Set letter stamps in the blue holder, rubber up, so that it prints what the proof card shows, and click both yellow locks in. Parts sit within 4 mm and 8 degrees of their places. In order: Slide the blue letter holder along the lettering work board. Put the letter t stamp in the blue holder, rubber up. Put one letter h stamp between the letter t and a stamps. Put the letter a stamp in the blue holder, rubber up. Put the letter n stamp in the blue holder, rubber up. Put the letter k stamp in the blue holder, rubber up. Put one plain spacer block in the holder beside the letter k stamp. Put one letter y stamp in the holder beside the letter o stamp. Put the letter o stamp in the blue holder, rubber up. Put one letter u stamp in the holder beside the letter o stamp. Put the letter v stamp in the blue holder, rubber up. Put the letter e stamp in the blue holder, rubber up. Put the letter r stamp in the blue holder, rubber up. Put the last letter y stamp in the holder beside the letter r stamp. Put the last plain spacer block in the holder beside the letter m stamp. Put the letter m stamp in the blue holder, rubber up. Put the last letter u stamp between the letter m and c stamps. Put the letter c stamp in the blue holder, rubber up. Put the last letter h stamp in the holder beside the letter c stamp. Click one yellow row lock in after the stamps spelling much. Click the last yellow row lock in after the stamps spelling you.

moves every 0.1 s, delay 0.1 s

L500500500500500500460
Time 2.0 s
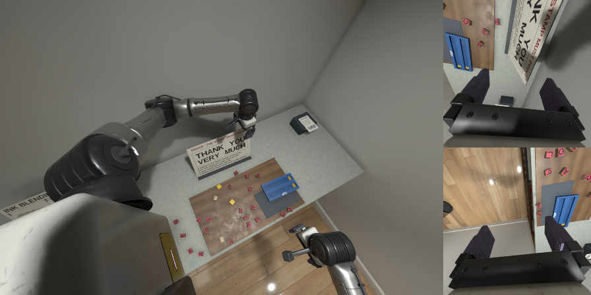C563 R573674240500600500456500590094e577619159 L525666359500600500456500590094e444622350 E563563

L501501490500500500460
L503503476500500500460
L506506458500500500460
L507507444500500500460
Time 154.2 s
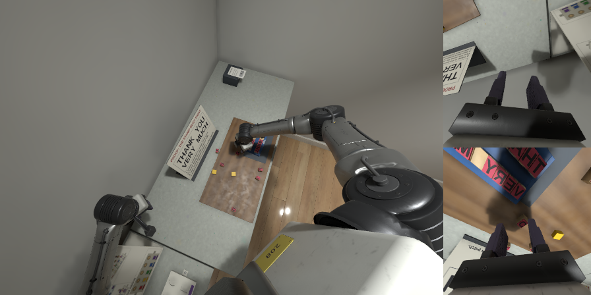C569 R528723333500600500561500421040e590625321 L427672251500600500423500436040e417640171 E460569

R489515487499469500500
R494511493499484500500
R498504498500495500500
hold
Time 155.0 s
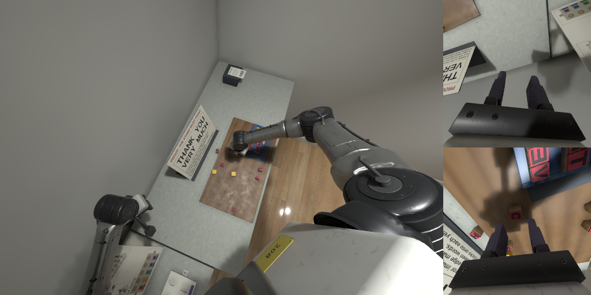C569 R524729329500600500586500449040e584628319 L427672251500600500423500436040e417640171 E460569

R499524499
R500522500500501500500
R500514500
hold
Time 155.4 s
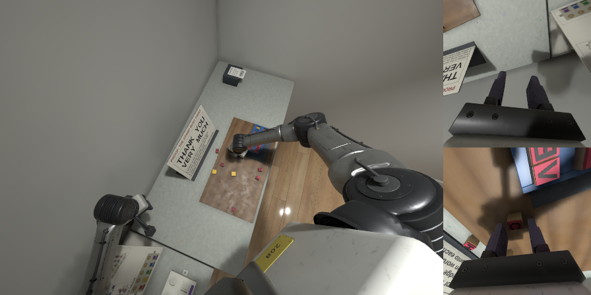C569 R524737329500600500585500447040e580633316 L427672251500600500423500436040e417640171 E460569

R500500500
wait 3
R500500500500500500460
hold
hold
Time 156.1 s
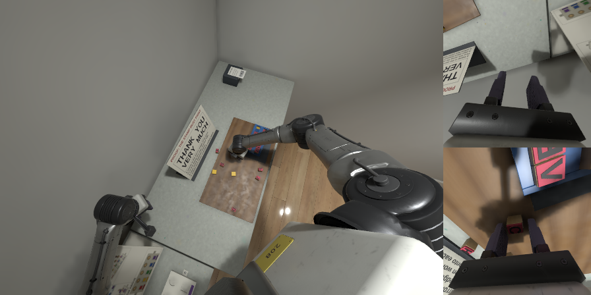C569 R524738328500600500585500447040e580633316 L427672251500600500423500436040e417640171 E460569

hold
hold
hold
hold
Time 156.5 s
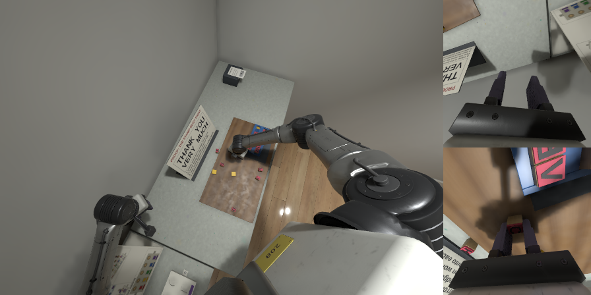C569 R524738328500600500585500447023e580633316 L427672251500600500423500436040e417640171 E460569

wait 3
R500485500
R501469502500503500500
R506462510500515499500
R512466516499530498500e521481510
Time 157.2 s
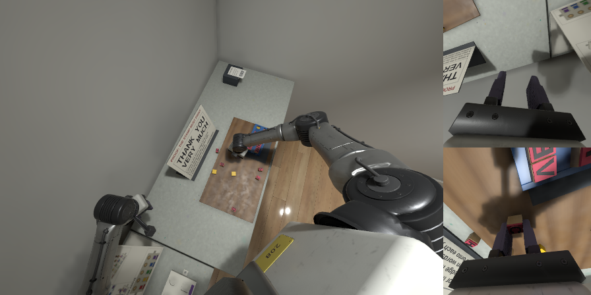C569 R524729329500600500583500444023e586628319 L427672251500600500423500436040e417640171 E460569

R518480522499544498500e518488505
R522493527500554497500e513496499
R524500529501558496500
R524500530502558496500
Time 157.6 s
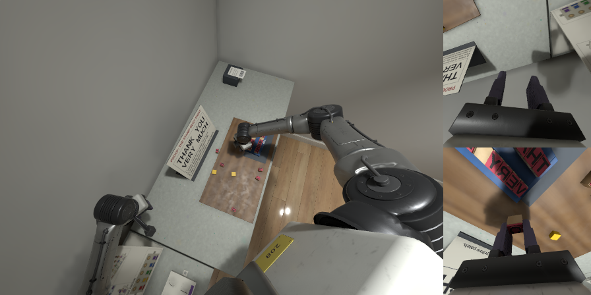C569 R531722342503600498529497404023e591625323 L426671254500600500423500436040e416640175 E460569

R524500530502558496500
R524500529503558495500
R523500529503558495500
R523500529504558495500
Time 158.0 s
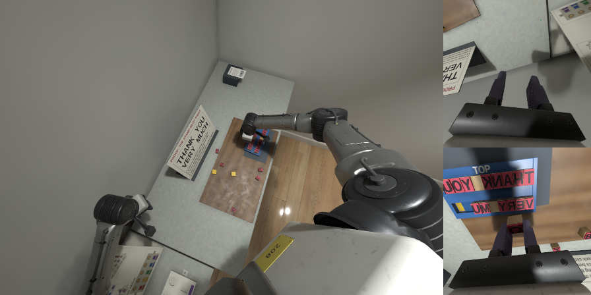C569 R543722353508600497439502421023e593627318 L427672251500600500423500436040e417640171 E460569

R524500530505558495500e495501501
R524501529505558494500e492501502
R523501529506557494500
R521504527506554494500
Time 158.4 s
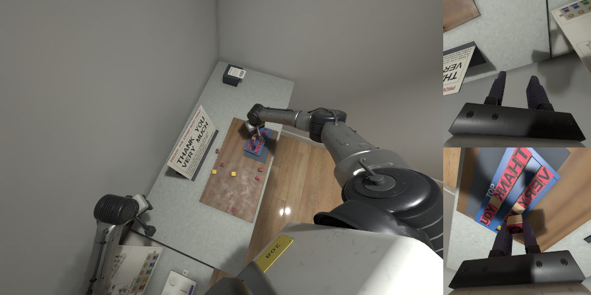C569 R552723364512599495402511484023e590628318 L427672251500600500423500436040e417641171 E460569

R517511522505542495500
R511517515504530497500
R505513507503516498500
hold
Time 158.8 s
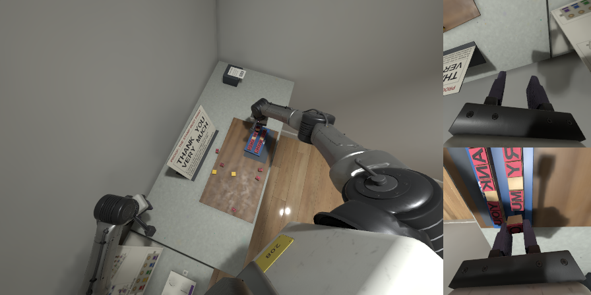C569 R559728372515599494410516541023e581631318 L427672251500600500423500436040e417641171 E460569

hold
hold
R500505499501499500500
R500510499
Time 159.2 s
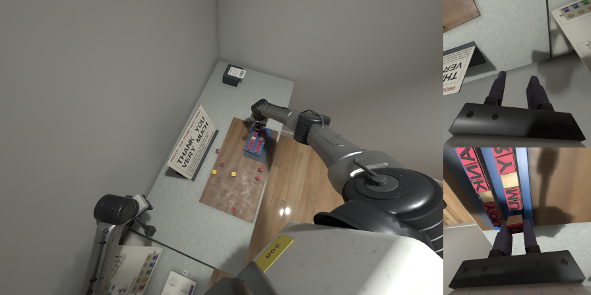C569 R559728373515599494410516541023e580631318 L427672251500600500423500436040e417640171 E460569

R499512499501500499500
R499510500
R499507500
R500505500
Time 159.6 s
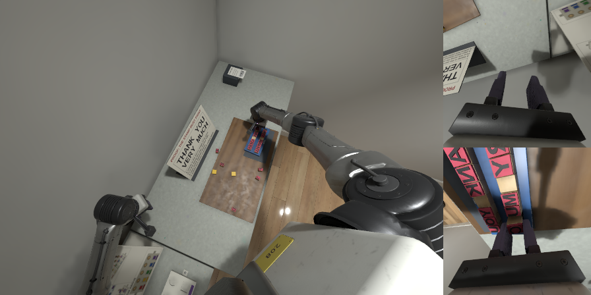C569 R559733372516599495410516541023e574633317 L427672251500600500423500436040e417640171 E460569

R499504500
R498503500501500501500
R499503499502500504500
R500504499503500507500
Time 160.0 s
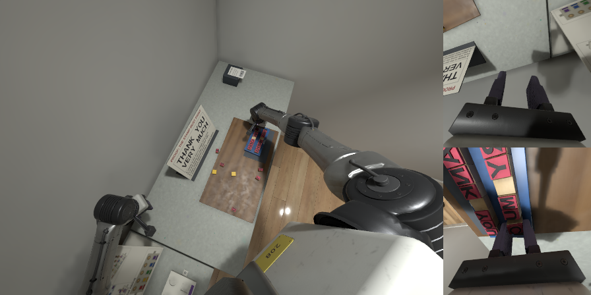C569 R558734372515599496410515541023e574634316 L427672251500600500423500436040e417640171 E460569

R500505498504500509500
R500505498504500510500
R500503498503500507500
hold
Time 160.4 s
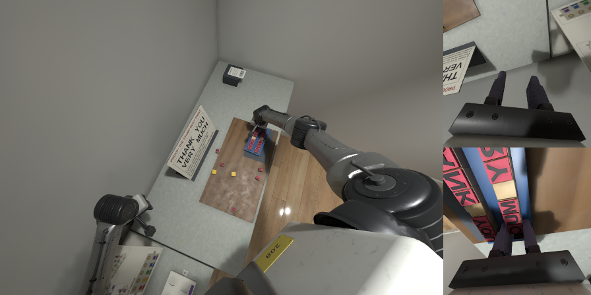C569 R558736371502600502409501541023e581635314 L427672251500600500423500436040e417640171 E460569

hold
hold
R500501500500500499517
hold
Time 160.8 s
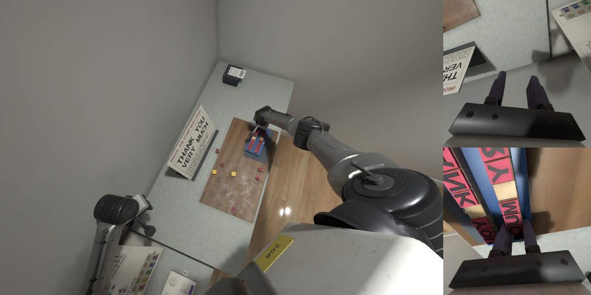C569 R558736371501600502409500542023e581635314 L427672251500600500423500436040e417640171 E460569

hold
hold
hold
hold
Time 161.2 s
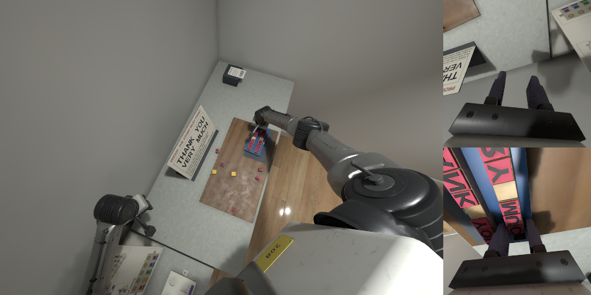C569 R558736371501600502409500541040e581635314 L427672251500600500423500436040e417640171 E460569

hold
hold
R500493500
R500480499
R494470496500494500500e535483506
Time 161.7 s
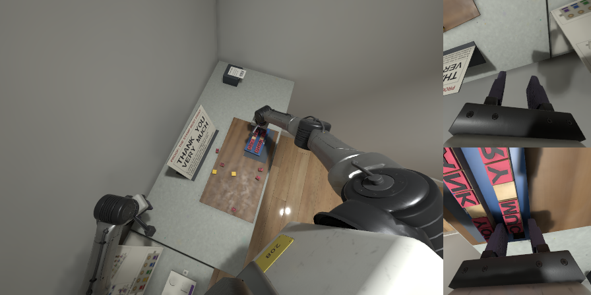C569 R558732371502600502409500542040e586633314 L427672251500600500423500436040e417640171 E460569

R482468490499484500500
R465475482499473500500
R453488476499464500500
R447498473499458500500
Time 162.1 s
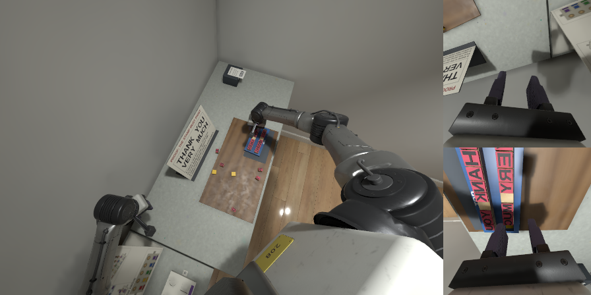C569 R546722364501600502400501507040e593629317 L427672251500600500423500436040e417641171 E460569

R444501472498456500500
R445500472498456500500
R445500472499456500500e469504504
R445500472499456500500
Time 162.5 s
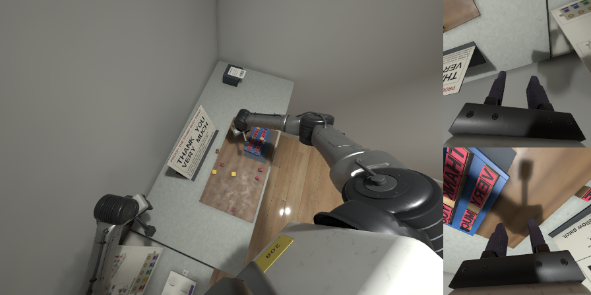C569 R522722352501600501417501445040e581631318 L427672251500600500423500436040e417640171 E460569

R445500473499456500500
R447502473499457500500
R450506474499459500500
R458512479499467501500
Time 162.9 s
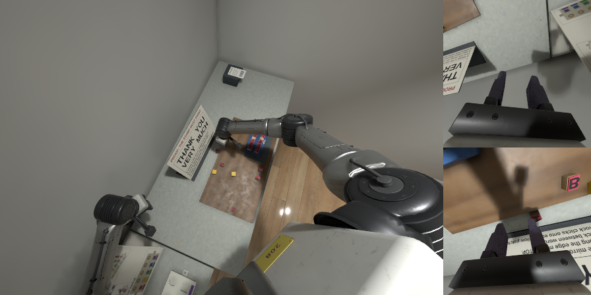C569 R497724340500600500471500404040e564634317 L427672251500600500423500436040e417640171 E460569

R472518485500478501500
R487517492500488500500
R495509497500495500500
hold
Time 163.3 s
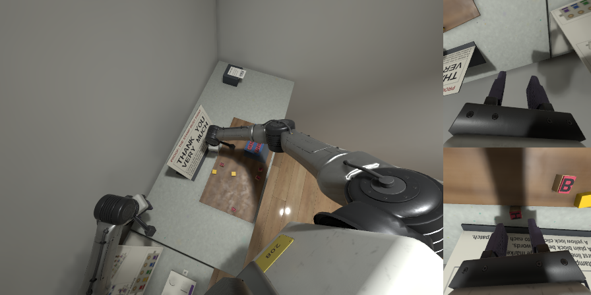C569 R491730337500600500487500401040e554636313 L427672251500600500423500436040e417640171 E460569

hold
hold
hold
R500511500
R500522501500501500500
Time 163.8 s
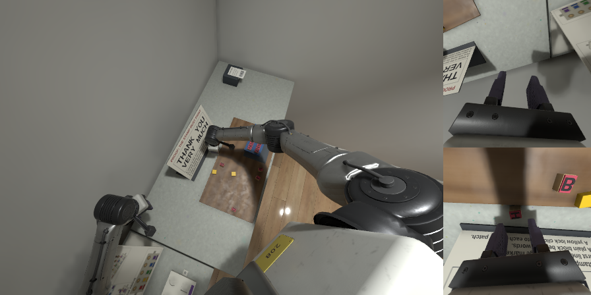C569 R492731337500600500487500401040e553637312 L427672251500600500423500436040e417640171 E460569

R499526499
R499522500
R499513501
R500505500
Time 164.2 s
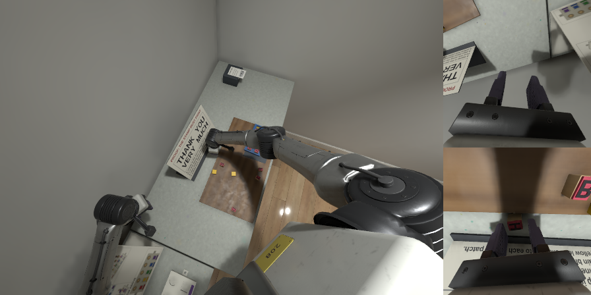C569 R491740337500600500486500401040e545640307 L427672251500600500423500436040e417640171 E460569

hold
hold
R499500500500500500460
hold
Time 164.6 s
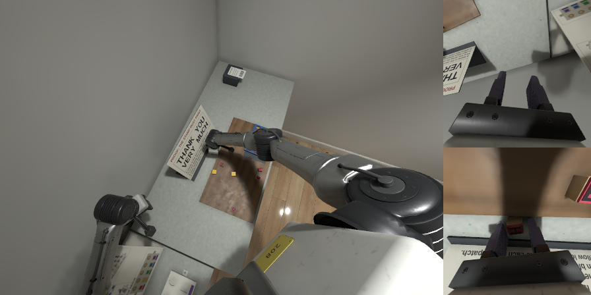C569 R492740337500600500486500401040e545640306 L427672251500600500423500436040e417640171 E460569

hold
hold
hold
hold
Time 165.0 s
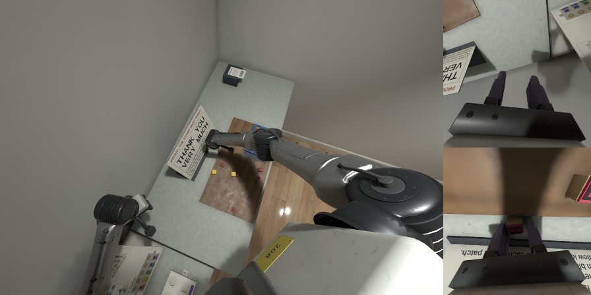C569 R491740337500600500486500401024e545640306 L427672251500600500423500436040e417640171 E460569

hold
hold
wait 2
R500490500
R500479501
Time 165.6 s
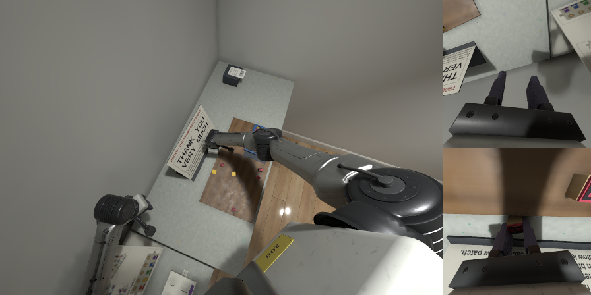C569 R491740337500600500486500401023e546640307 L427672251500600500423500436040e417641171 E460569

R502470502e526488522
R501465500
R500468499
R500476500
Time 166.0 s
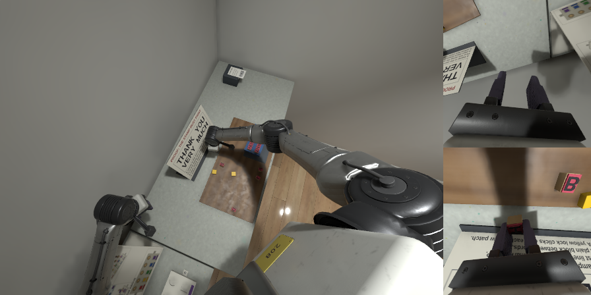C569 R492725337500600500486500401023e557634316 L427672251500600500423500436040e417640171 E460569

R500487500
hold
hold
hold
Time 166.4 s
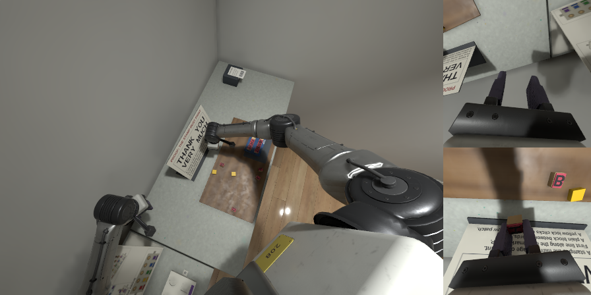C569 R492722337500600500486500401023e559633317 L427672251500600500423500436040e417640171 E460569

B500500499
B502497494
B506491484
B510483472
R501499503 B514476461
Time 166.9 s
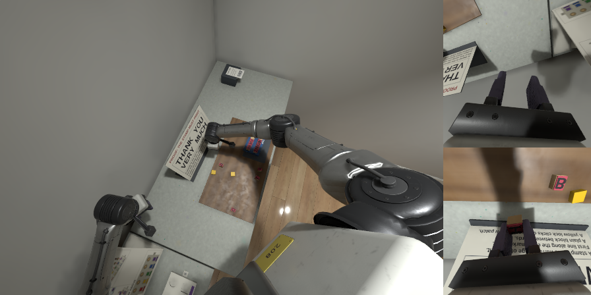C569 R495722340500600500485500401023e564632321 L430671254500600500423500436040e419640178 E460569

B518470450
B523465441
B528462433
B532459428
